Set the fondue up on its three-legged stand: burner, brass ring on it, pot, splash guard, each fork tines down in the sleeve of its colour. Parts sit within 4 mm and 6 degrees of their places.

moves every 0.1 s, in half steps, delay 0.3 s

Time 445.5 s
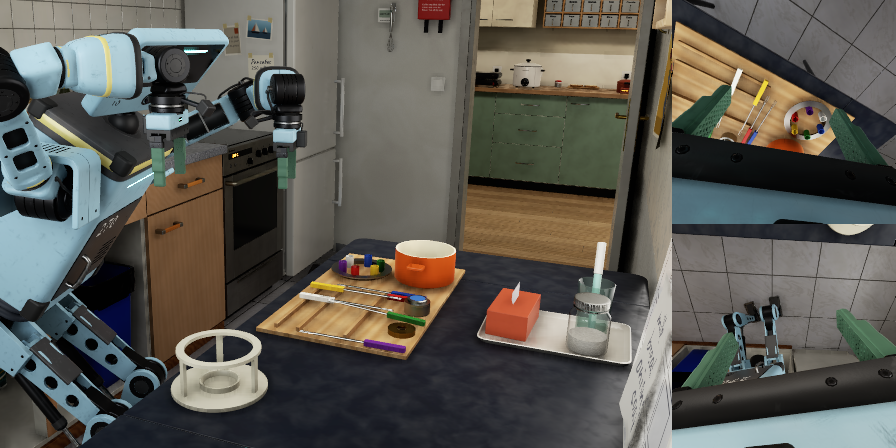C515 R421571587500600500489500401110e361523538 L473588657499600500511500599110e444546727

hold
R500496500 L500494500e503502499
R500484500e504492493 L500482500e509508499
R497468501e507482490 L498468499e509504497
R498456499501500498500e504470493 L500456500e506492495
R500446500e501462498 L500446500501500498500e502482492
R500446500e501460503 L500446500e500476492
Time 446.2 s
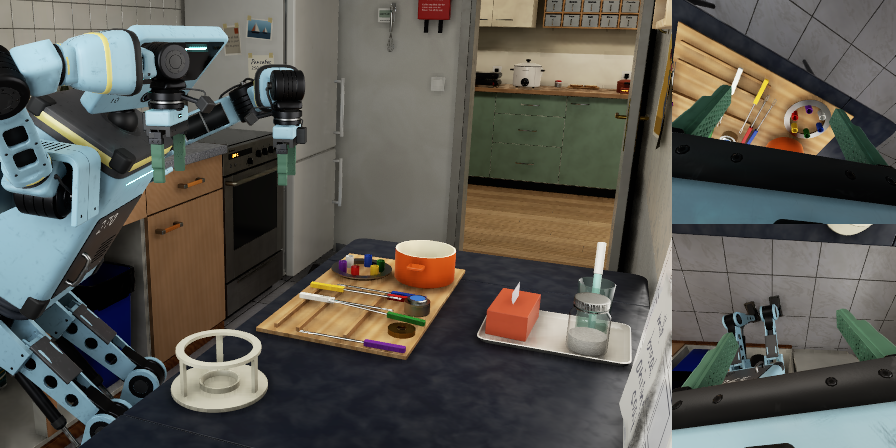C515 R421568587500600500489500401110e362522538 L473585657499600500511500599110e445547727

R500456500e501462503 L500454500e500474494
R500460500e500462500 L500460500e499472496
R500458500e499460502 L500460500e497470495
R500460500e499460502 L500460500e497470497
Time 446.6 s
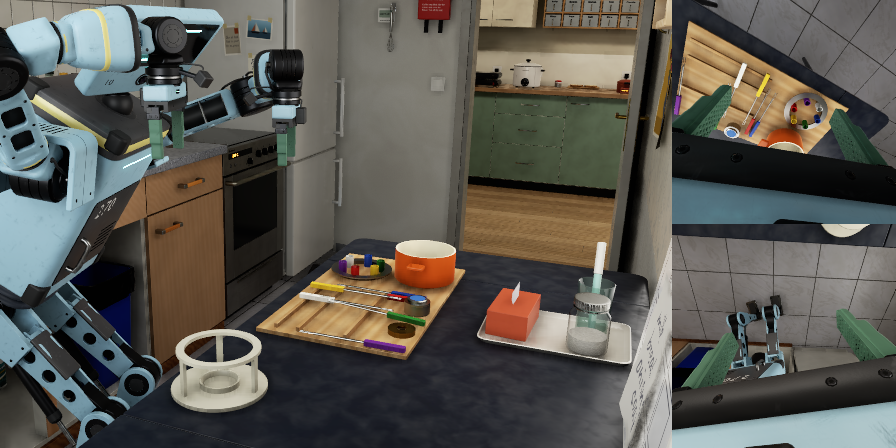C515 R421556587501600501489501401110e362514537 L473573657500600500511500599110e446543725

R500462500e499460502 L500462500e497472497
R500462500e499460502 L500464500e497472495
R502470501e502460501 L500472500e497476497
R502486501499500502500e504470499 L502488501499500502500e499488497
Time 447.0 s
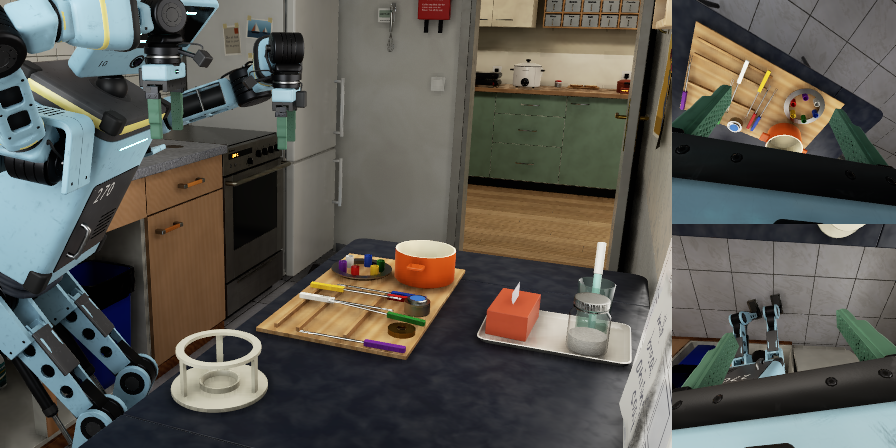C515 R421547587501600500489500401110e362506537 L473564657500600500511500599110e445536724

R503498499e505490497 L502500501e501502498
R503502499
hold
hold
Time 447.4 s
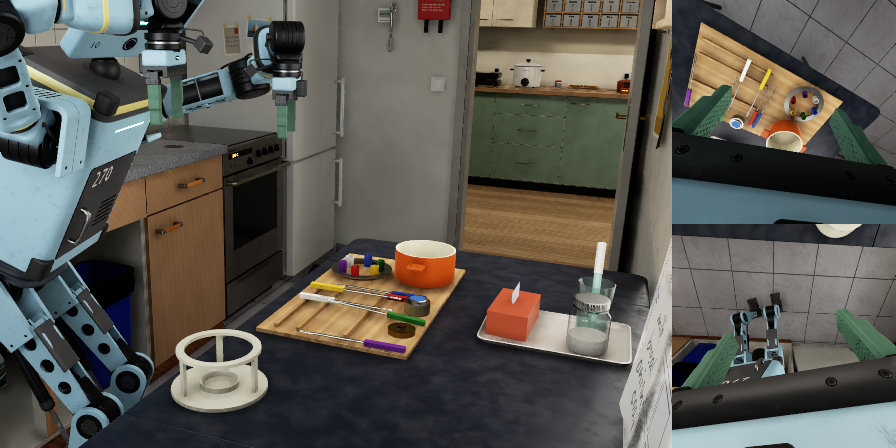C515 R421542587500600500489500401110e362497538 L473559657499600500511500599110e445531723

hold
B501499499
B504496497
L501500498 B508491494
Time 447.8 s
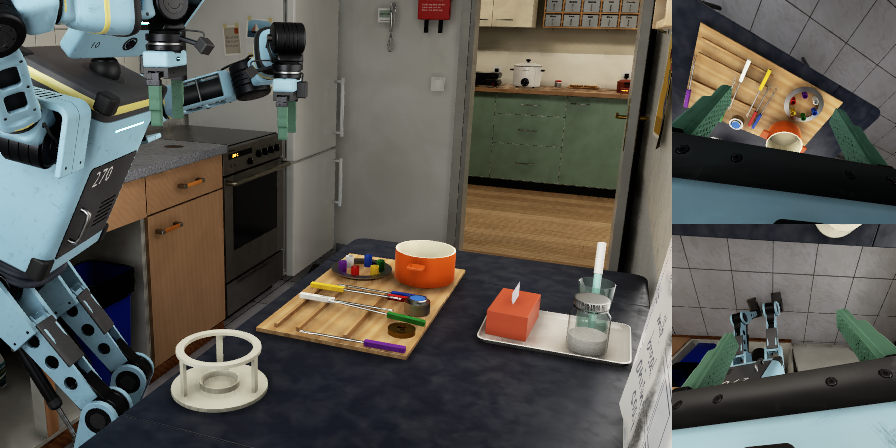C515 R421543587500600500489500401110e363498537 L473560657499600500511500599110e445532723

B512486491
B516481487
B519476484
B522472482
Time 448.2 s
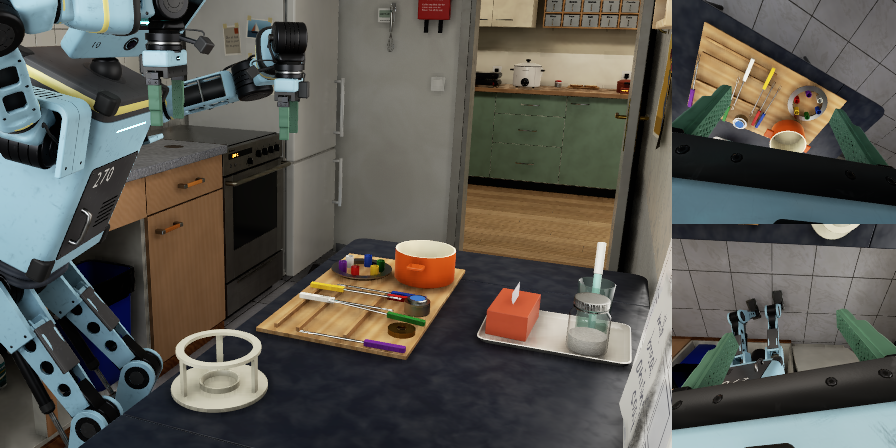C515 R422542584500600500488500401110e363498535 L475560653499600500512500599110e447532720

B525469480
B527467478
B529465476
B530464475
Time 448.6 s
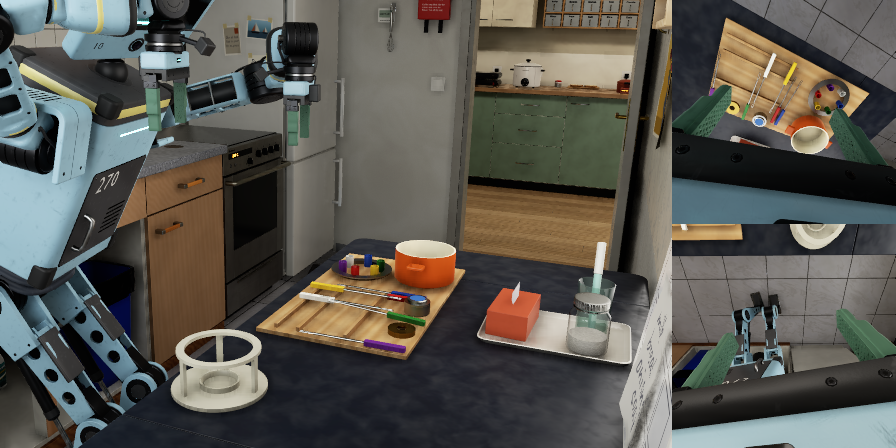C515 R426542567500600500483500402110e364498523 L482560634499600500517500599110e456532704

B530463475
B529463476
B529464476
B528466477
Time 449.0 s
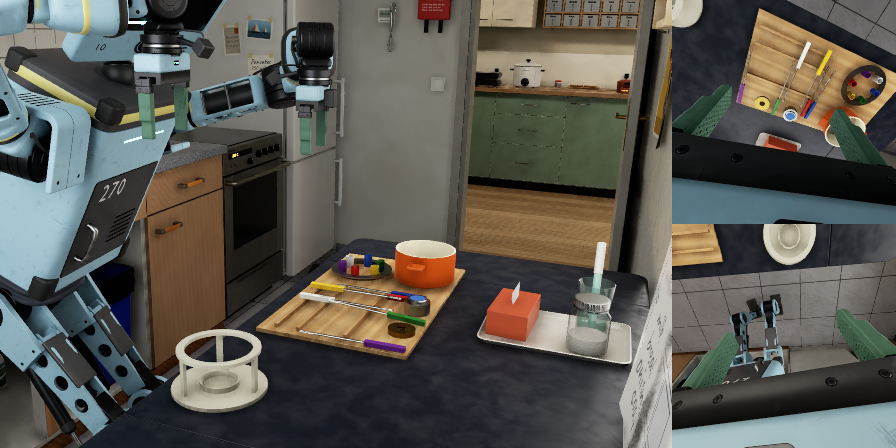C515 R429543544500600500475500403110e364498505 L491560606499600500525500597110e470532679

B526469479
B523472481
B520476483
B516480486
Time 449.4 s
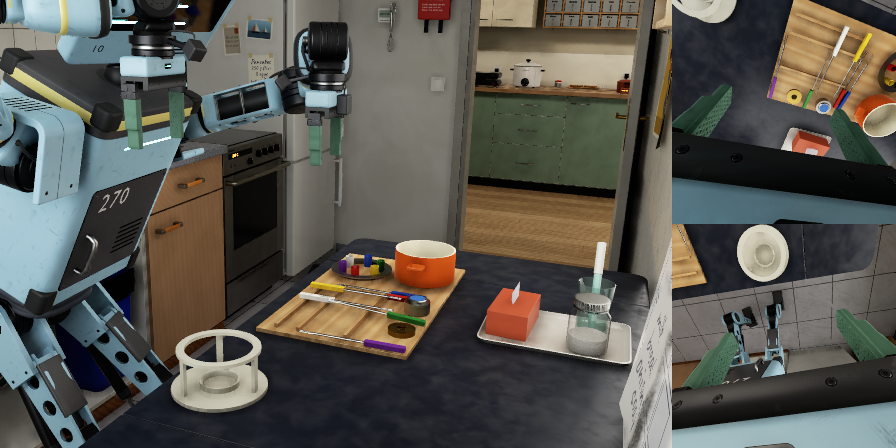C515 R431543521500600500468500405110e364498487 L497560578499600500531500595110e482532652

B513484490
B509489493
B505494496
hold
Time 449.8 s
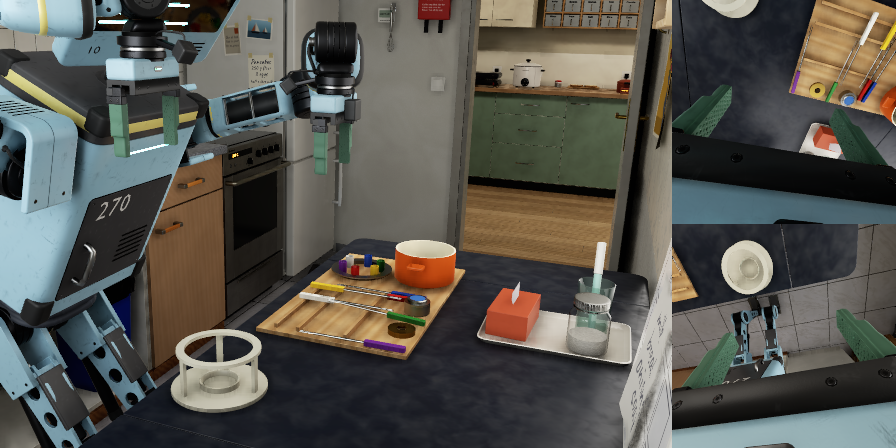C515 R432543506500600500464500407110e362498474 L500560560499600500536500593110e489532633

hold
hold
hold
hold
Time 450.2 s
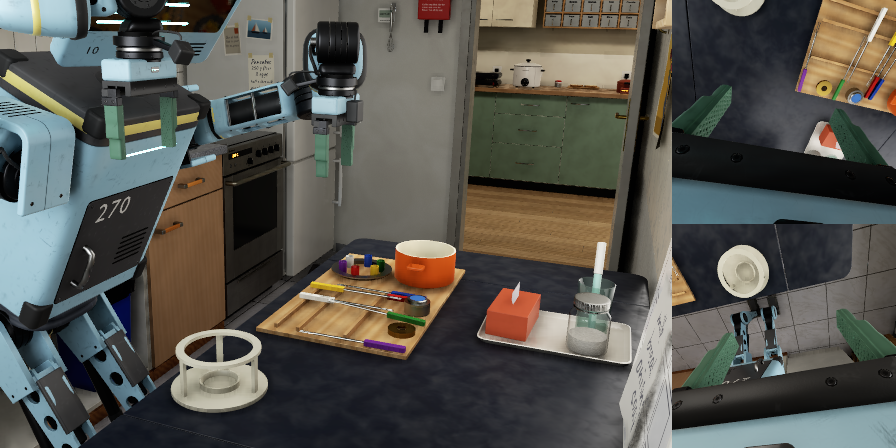C515 R431543502500600500463500407110e362498470 L500560556499600500537500593110e490532627

hold
hold
R503506499504512499500 L514518517500492500460e504492522
R505514497508528500500 L527538534500480500460e508488549
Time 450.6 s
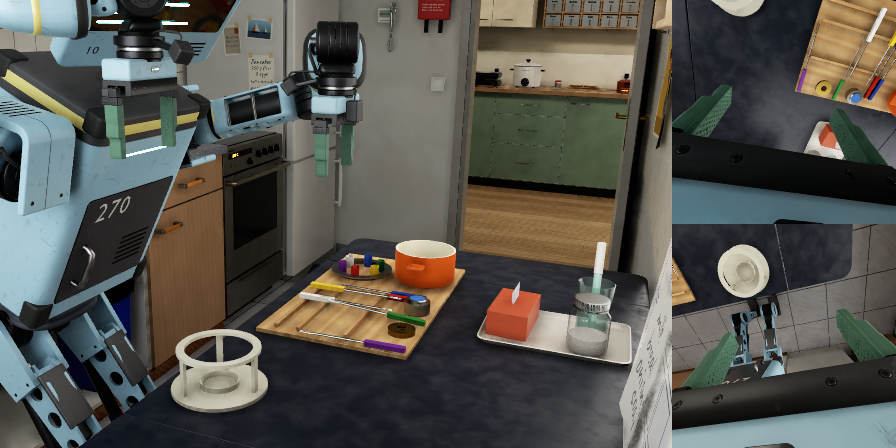C515 R431543503500600500463500407110e362498470 L500560556499600500537500593110e490532628

R508522496513546500500 L543554551500468500467e513504565
R509526497516558501500 L552566562500458500500e517522568
R510530495518564502500 L554578567499450502500e518540569
R510526495519566500500 L555574565500444500500e511536566
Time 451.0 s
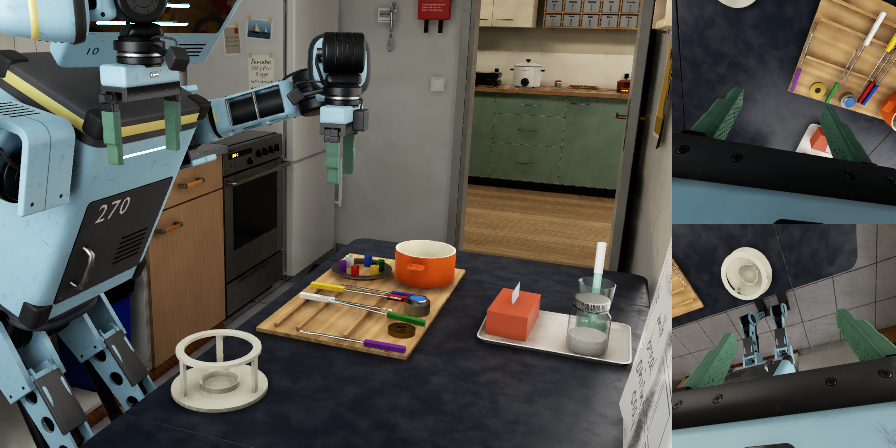C515 R432544502500600504450504414110e362499470 L504565561500600500527500596079e491531633

R510524495519566500500 L554574567500440500500
R510522495519566500500 L553574567500438500500
R512522495519568500500 L554576567500436500500
R512522495521568500500 L556576568500436500500
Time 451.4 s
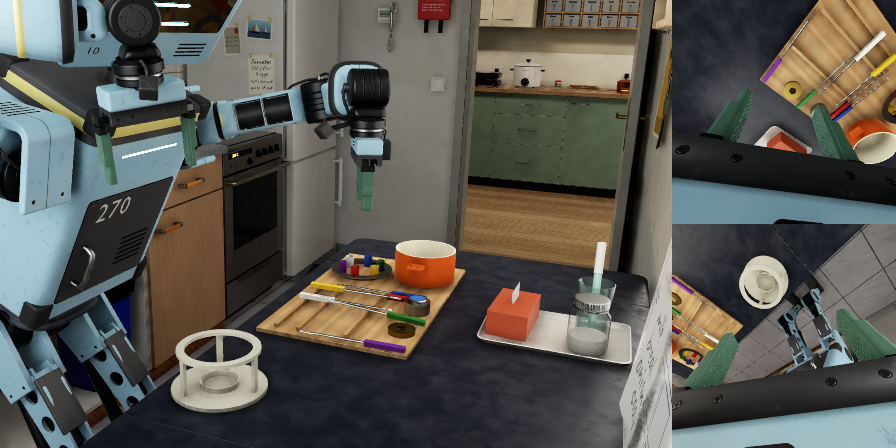C515 R434551501505598517415513449110e359501468 L516582576499600500488500599068e494537648

R510520495521566500500 L556576568501436498500
R510520495520566502500 L555576565501438498500
R508522496524564510500 L554576567500440500500
R508522496531558516500e495504496 L554574567500444500500
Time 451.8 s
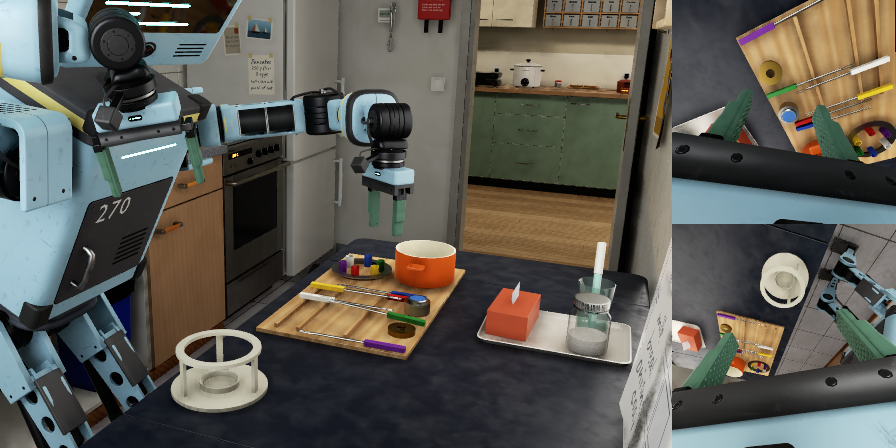C515 R437556500516595527401517500110e354504466 L528599591499600500442500582068e495546660

R509522497536556518500e498508493 L554576567500450500500
R509522497538554520500e499512491 L552572562501456498500
R508522496540554521500e499514491 L541558550501466498500
R509520497540554521500e494514492 L529540536501478498500
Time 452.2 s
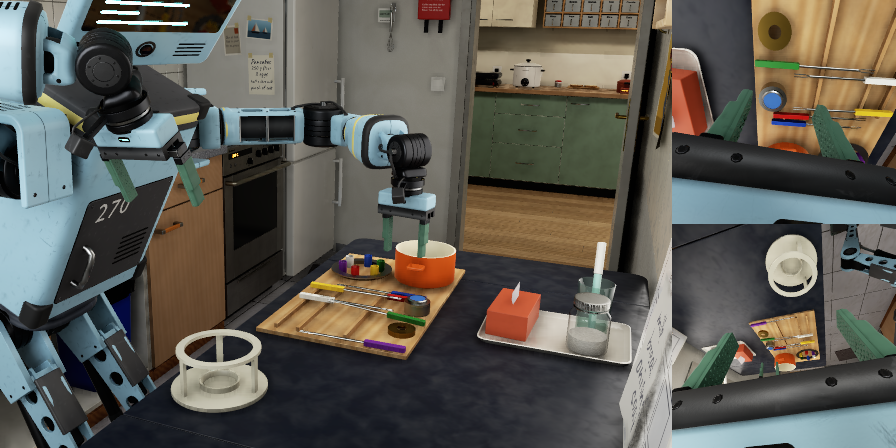C515 R439560499523590536412503548110e350506465 L540615606499600500413499548068e494554667

R510518495538554520500e492516491 L515522519500490500500
R510520495537554522500
R510520495536552526500
R508524494534550532500
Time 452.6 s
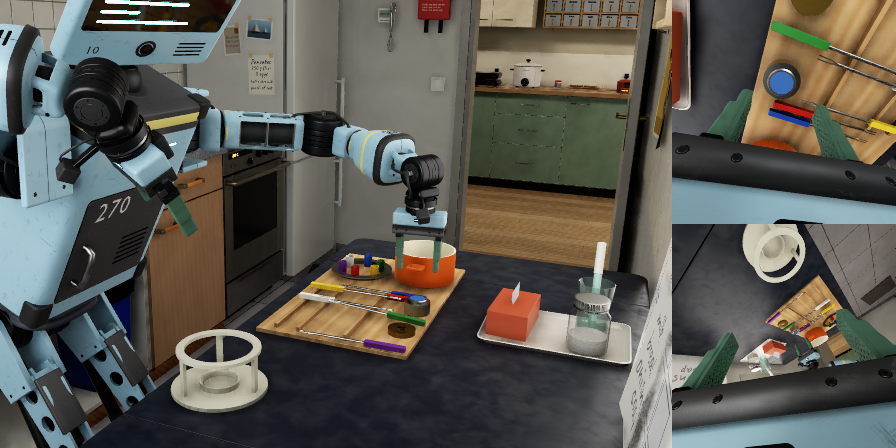C515 R441565498528581552441472576110e350509463 L548627616500600501404500527068e493559669

R507526492532544539500
R507526492529540547500
R506528494531538549500
R506528494531538547500
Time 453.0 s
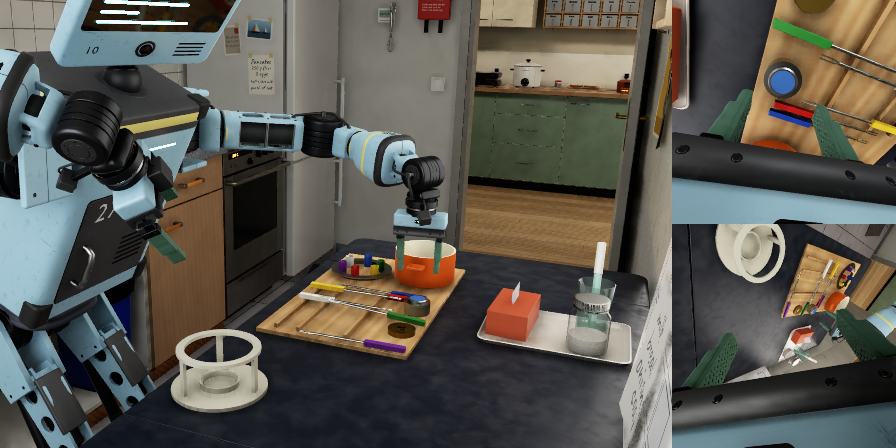C515 R443570496533573560482442580110e349511462 L548627616500600500404500527068e493560669

R505528491531538549500
R507526492529538549500
R507528490520540550500e549480511
R508532488511540552500
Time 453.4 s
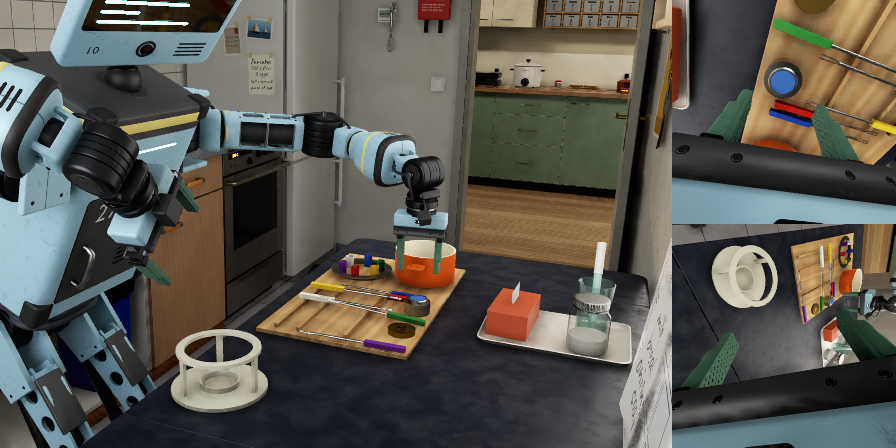C515 R444576495525568568529427562110e358508462 L548627616500600500404500528068e493560669

R508534488502542553500e543482516
R506536487498542554500e534496506
R507536485498542554500e535502501
R507538483498542554500e539508497
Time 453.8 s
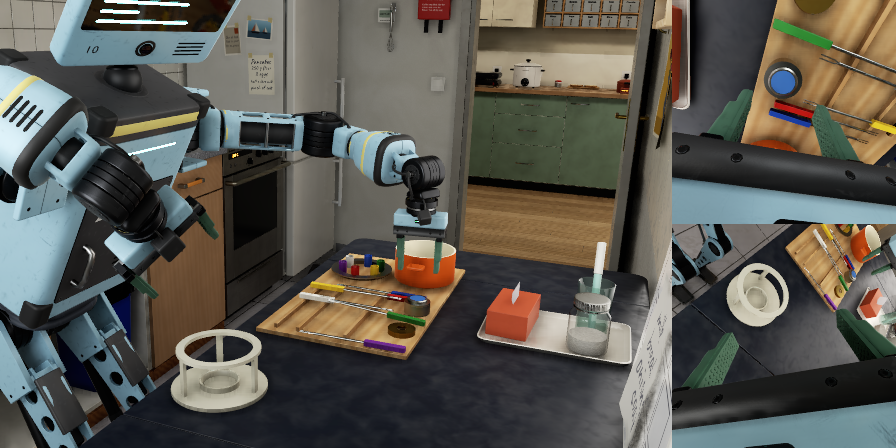C515 R446583493520568570572441537110e369504464 L548627616500600500404500528068e493560669

R507540483498540552500e539516495
R507538485498536547500e536522492
R505528489498526535500e524522491
R504516493500516521500e511516491
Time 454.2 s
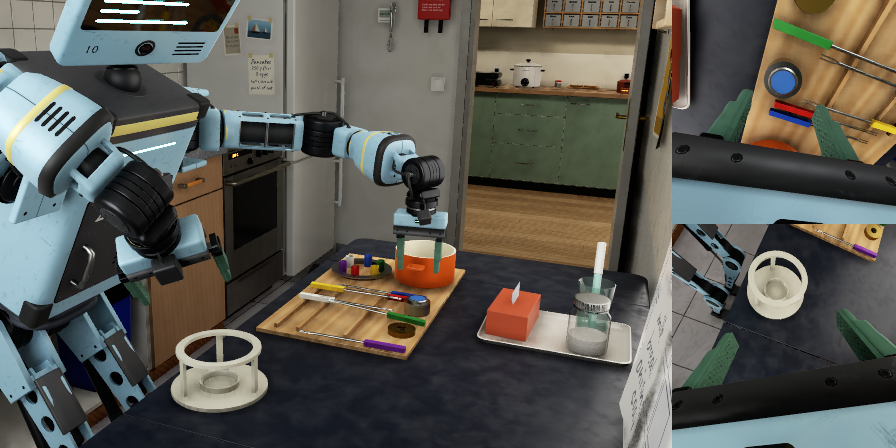C515 R448591489512576564597477510110e377505465 L548627616500600500404500528068e493560669

R501508496e504510493
R500502500499502502500e501502498
hold
hold
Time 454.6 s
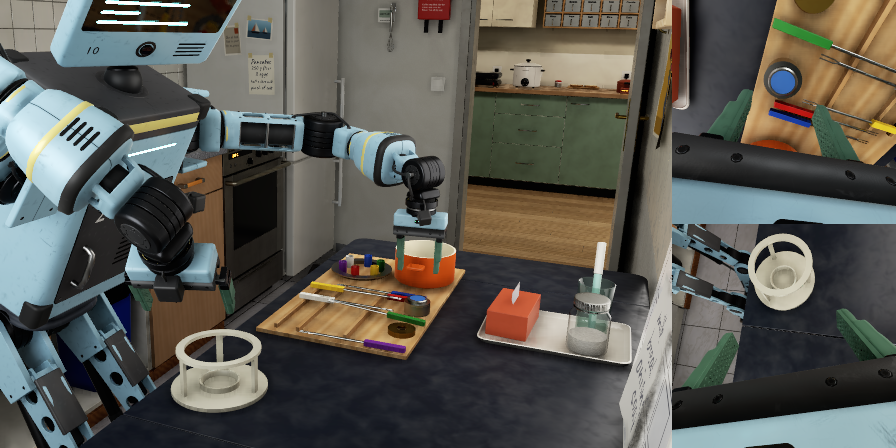C515 R449597487505579562600500493110e383509463 L548627616500600500404500528068e493560669

L501518498
L499538496
L499554496
L503560497499500497500
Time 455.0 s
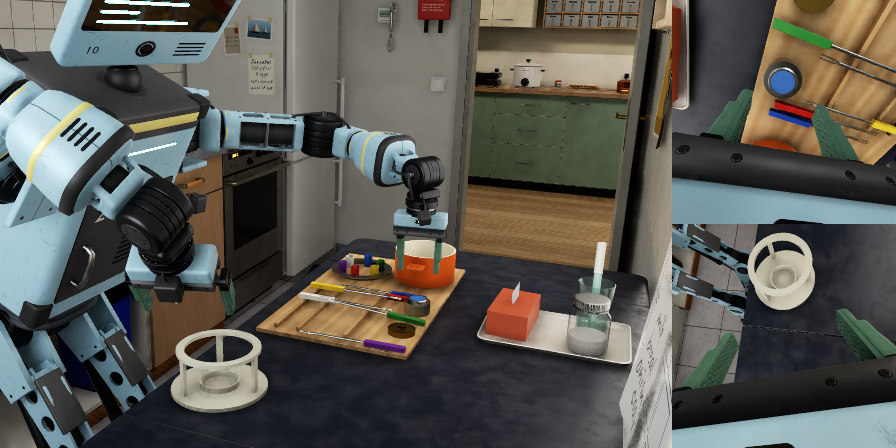C515 R449597487505579561600500492110e383509463 L548627616500600500404500528068e493560669

L501560498
L499552497
L500538500
L500528500
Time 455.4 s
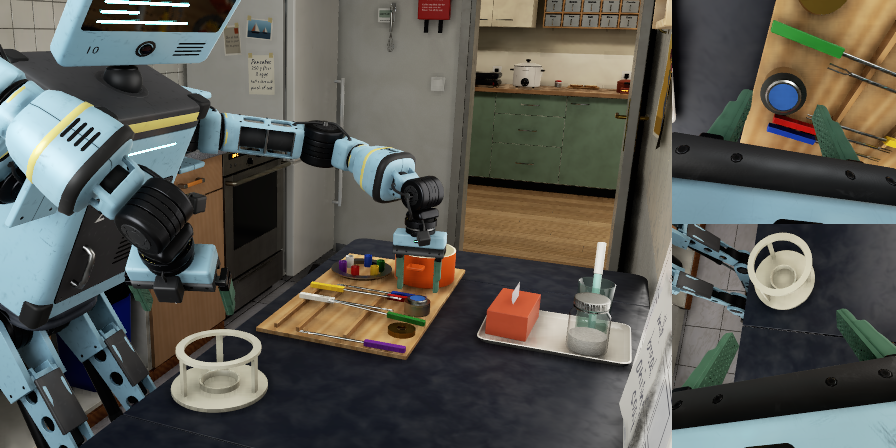C515 R449597487505579561600500493110e383509463 L548640615500600500404500527068e493565667

L502512501
L500504500
hold
hold
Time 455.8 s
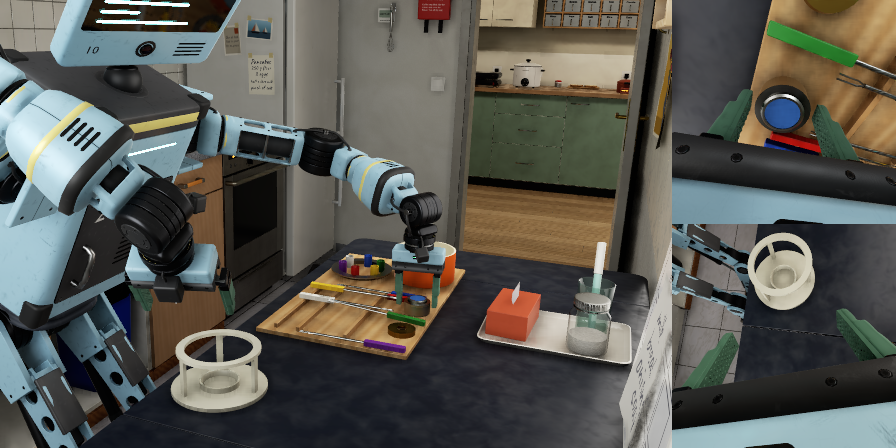C515 R449597487505579561600500493110e383509463 L548647615500600500404500528068e493570665

L500500500500500500481
hold
hold
hold
hold
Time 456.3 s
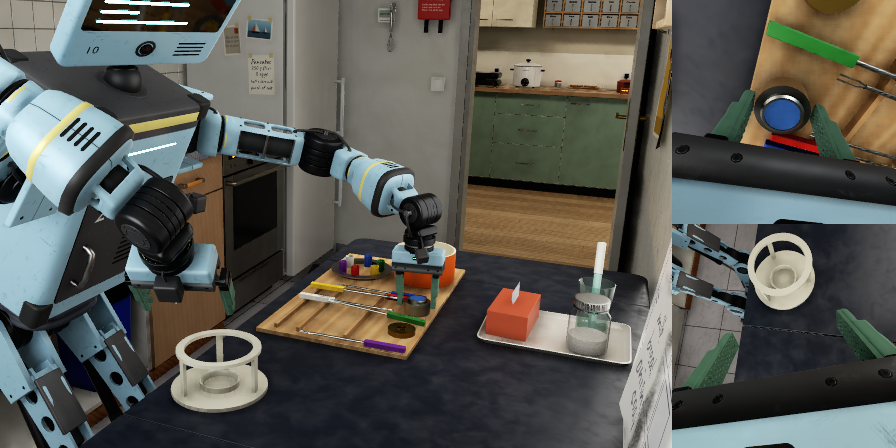C515 R449597487505579561600500493110e383509463 L548647615501600500404501528057e493570665

hold
L500474500500502500500
L495446496500506500500
L476428478500516500500
L450426457500524500500
R501500498 L430446436500530500500
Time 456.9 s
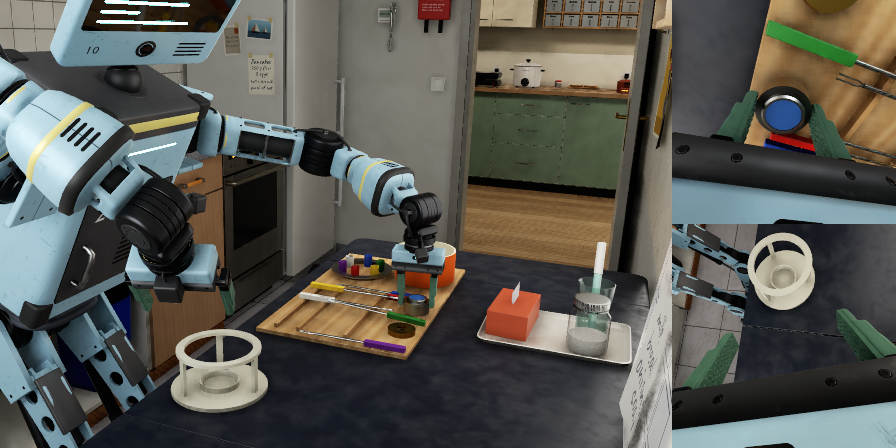C515 R449597487505579561600500493110e383509463 L548646615500600500404500528057e493569666

L418472426500536500500
L411486422501538503500
L410488420501540503500
L410488420500542500500
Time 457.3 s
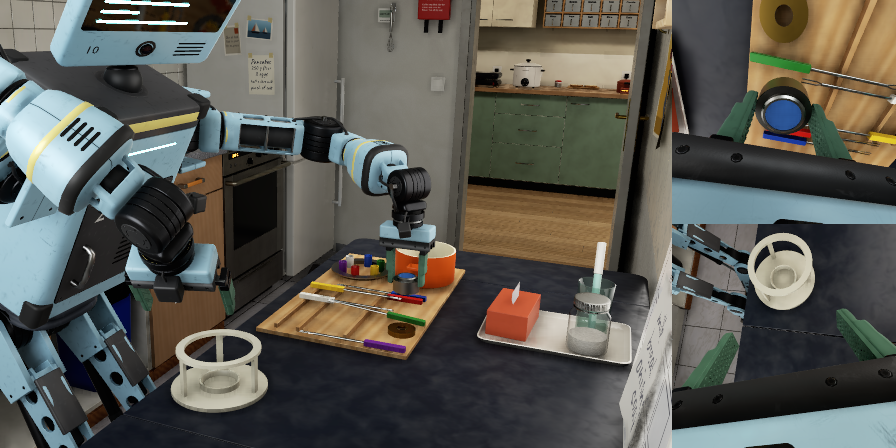C515 R449597487505579561600500493110e383509463 L538631606501600499410501544057e493562668

L410488420500544500500
L410488420500544500500e507492444
L412488420500546500500e505490437
L411488422499546502500
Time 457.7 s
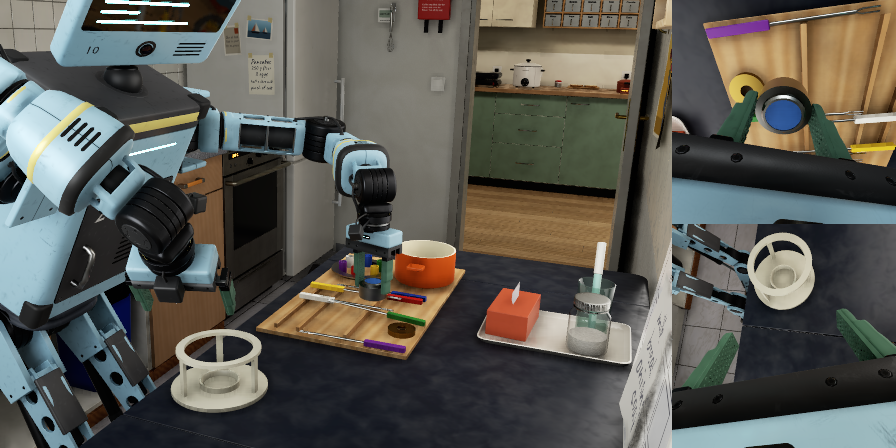C515 R449597487505579561600500493110e383509463 L518628589501600500428500569057e495562662

L409486421499546502500
L409488421500544500500
L412488420500542500500
L410488420500542500500
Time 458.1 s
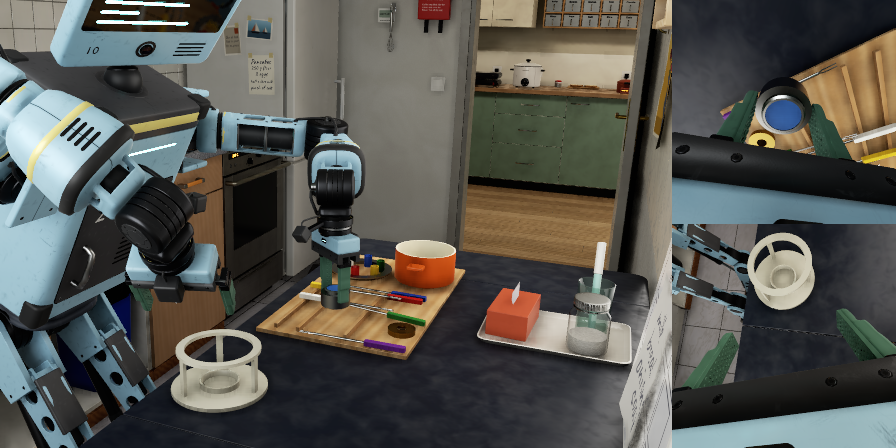C515 R449597487505579561600500493110e383509463 L499626571500600500456500590057e496560648

L414486421500542500500
L411486422500540500500
L411488422498536499500
L413490423498532499500
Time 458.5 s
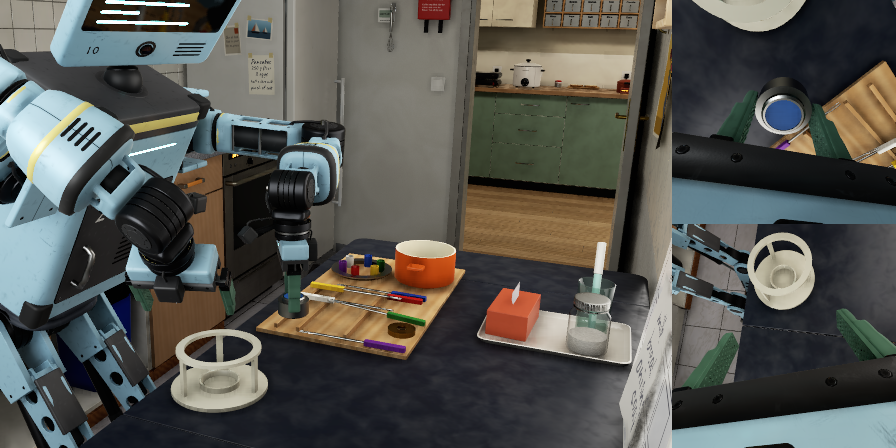C515 R449597487505579561600500493110e383509463 L479623553500600500488500599057e494560629

L421494429500528500500
L447512454500520500500
L475528480500512500500
L494522494
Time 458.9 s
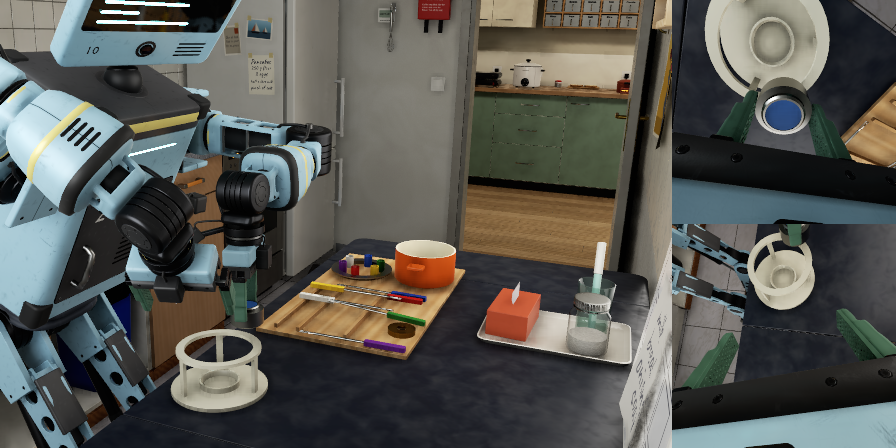C515 R449597487505579561600500493110e383509463 L460621536500600500517500599057e486560608

hold
L500500500
hold
L497502503
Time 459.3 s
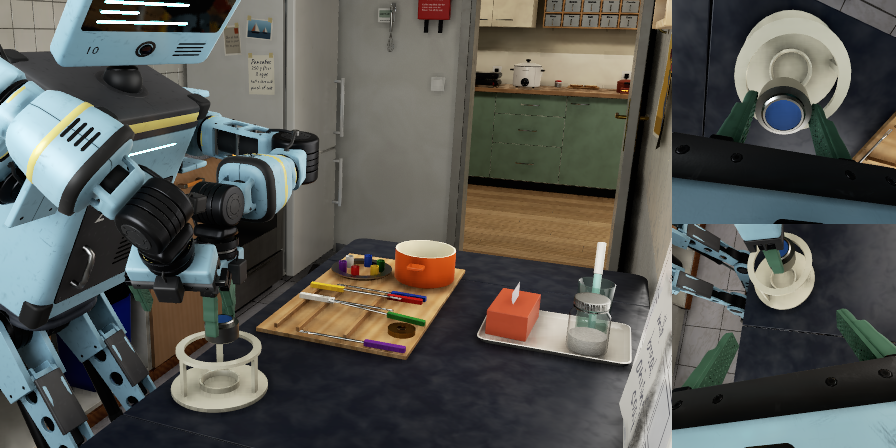C515 R449597487505579561600500493110e383510463 L452624529500600500527500596057e481562600

L492508512499500502500
L485516521501500504500
L491528516
L496540505
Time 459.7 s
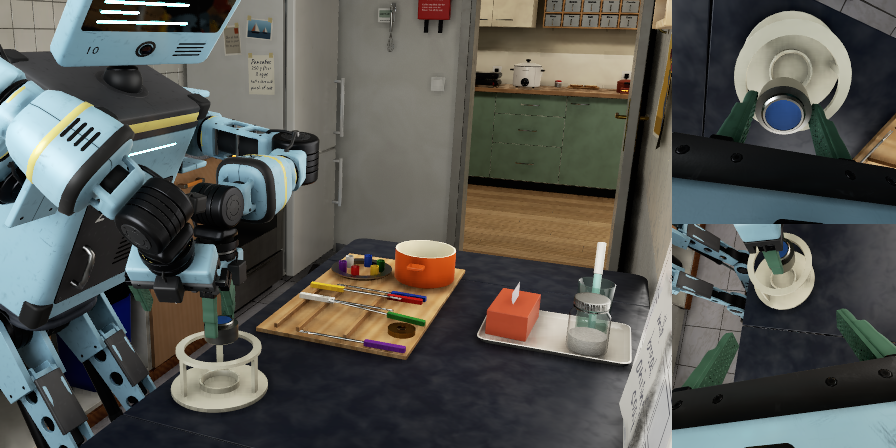C515 R449597487505579561600500493110e383509463 L452625529500600500527500596057e481562600

L500552500
L500562500
L500560500
L500548500
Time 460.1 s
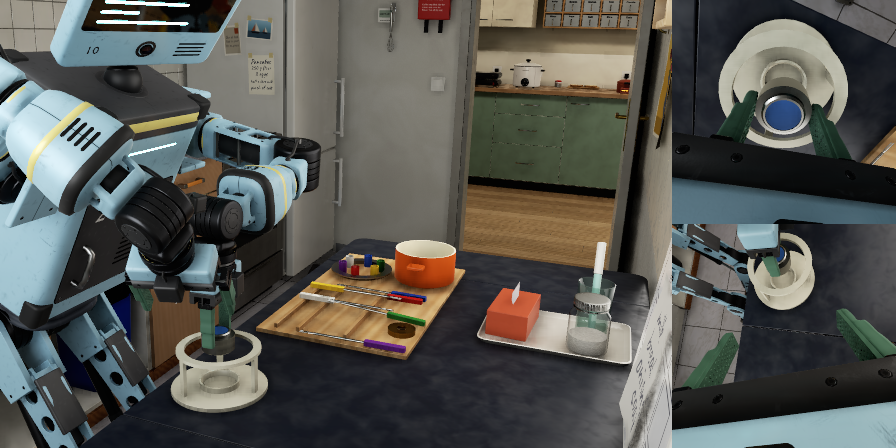C515 R449597487505579561600500493110e383510463 L450632532498600500527500596057e481566602

L500534500
L500524500
L500516500
L500512500
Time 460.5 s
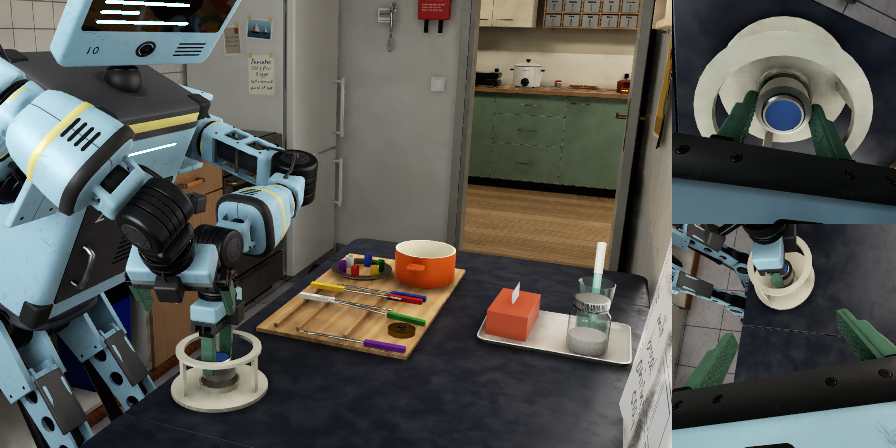C515 R449597487505579561600500493110e383510463 L450644532498600500527500596057e480572602

hold
L500502500
hold
hold
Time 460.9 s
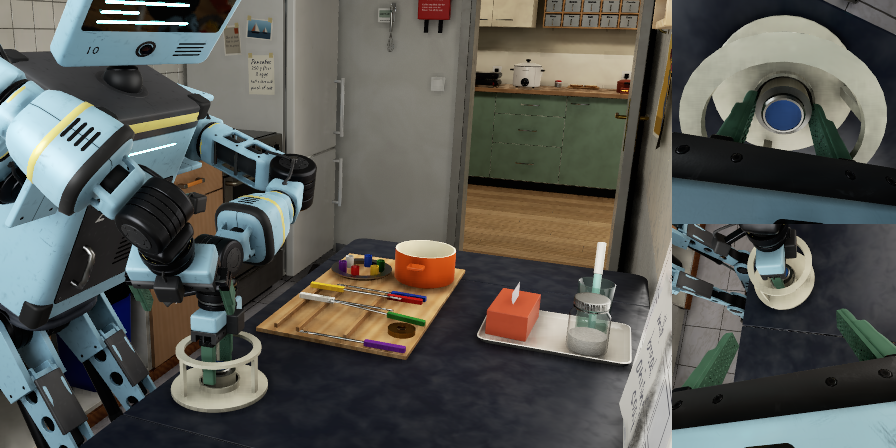C515 R449597487505579561600500493110e383509463 L450648532498600500527500596057e479575602

L500502500500500500511
hold
hold
hold
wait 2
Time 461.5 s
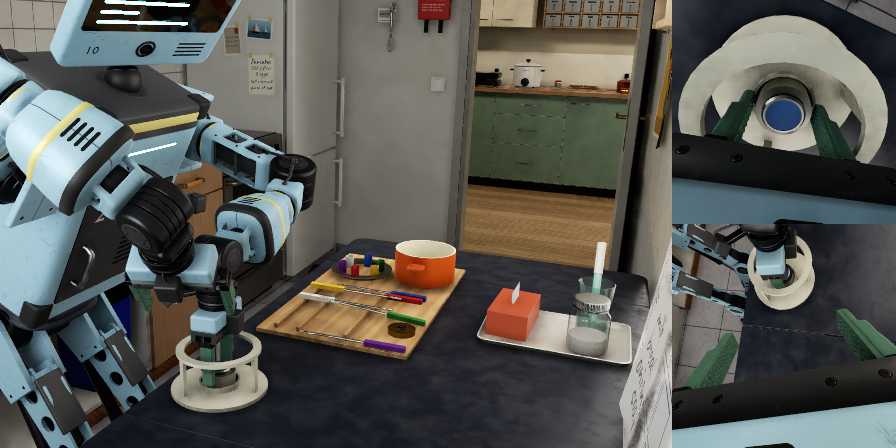C515 R449597487505579561600500493110e383510463 L450648532499600500527501596068e479575602

L500472500
L502442501
L509414505500496500500
L521400515500490500500e524438518
L551418533500484500500
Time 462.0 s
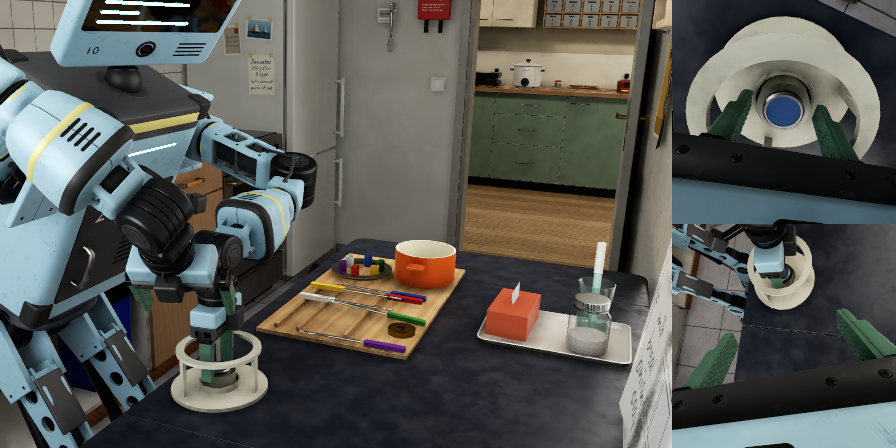C515 R449597487505579561600500493110e383510463 L450644532499600500527500596068e479574602

L581450550500482500500
L600484563502480501500
L604502564500476500500
L606510564500474500500
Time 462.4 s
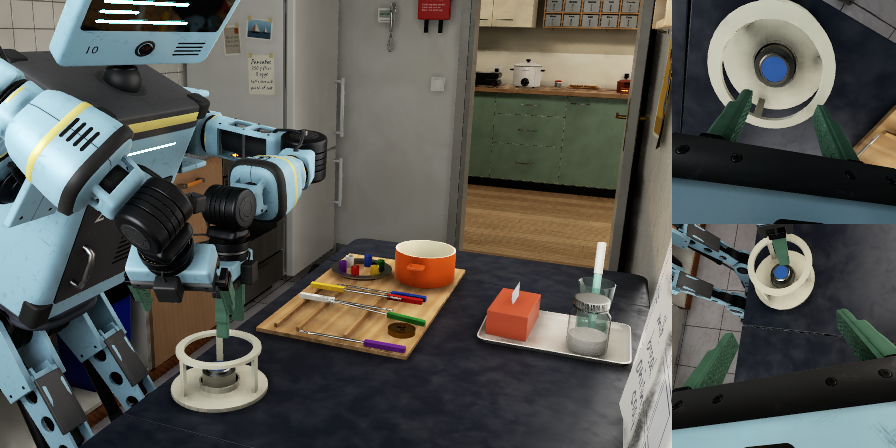C515 R449597487505579561600500493110e383509463 L458626537499600500518501598068e485562607

L606510564500474500500
L605510566503474499500
L605510566503474499500
L605512566500474500500
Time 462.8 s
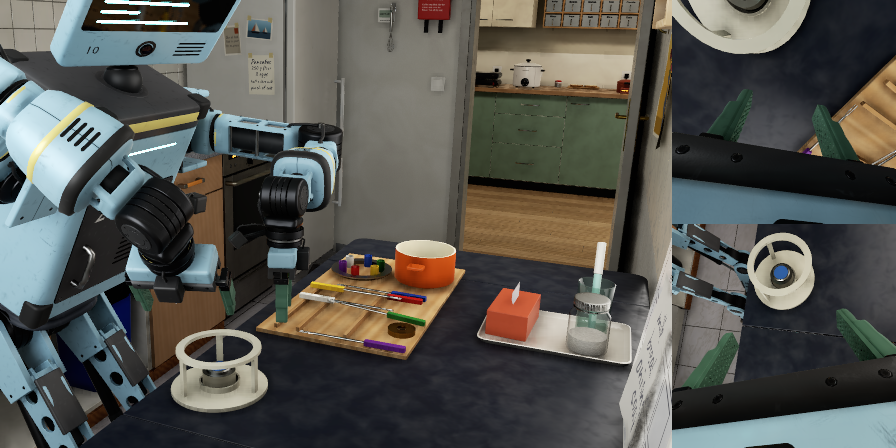C515 R449597487505579561600500493110e383509463 L481626551499600499500501600068e493561625

L605510566500476500500
L604510564501476498500
L604510564501476498500
L604510564501480498500
